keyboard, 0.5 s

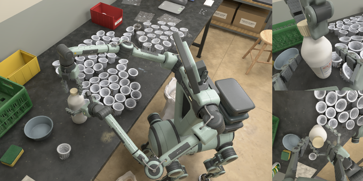R -283 904 834, 0 100 0, 98 0 -18, 60. L -284 1004 836, -70 42 58, 64 0 77, 116. Camera 1140, 3 73 68, 100 -4 0

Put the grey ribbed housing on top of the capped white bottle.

R> d3 r40 w4 i3 q10 j4 L> d49 r9 s45 x20
